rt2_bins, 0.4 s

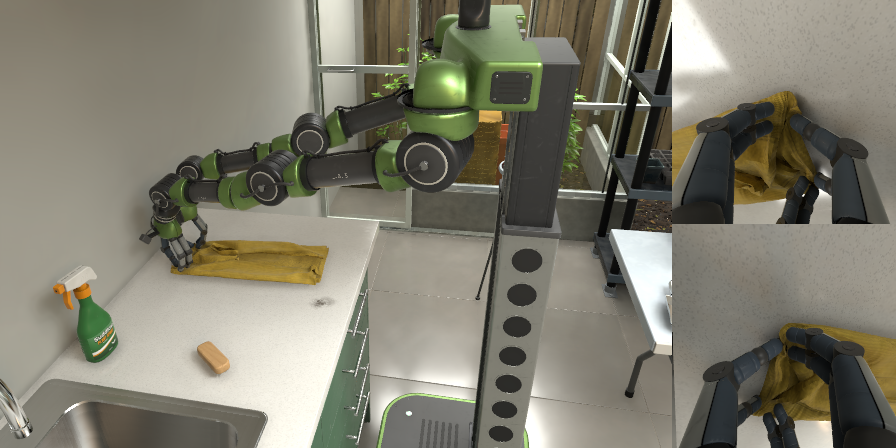R 789 -57 159, -14 -7 -99, -89 -42 16, 4, tips 0 -11 141, 12 11 143, -12 11 144. L 783 49 160, -16 8 -98, 88 -43 -18, 17, tips 0 15 143, 12 -19 145, -12 -19 146. Base. Camera 31 1168 994, 22 -84 -50, -97 -23 -5

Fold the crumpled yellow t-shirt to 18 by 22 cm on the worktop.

0 127 128 128 128 128 128 203 128 121 130 128 135 130 128 135 130 127 128 128 128 128 128 194 128 131 129 128 128 129 128 128 129 128 128 128
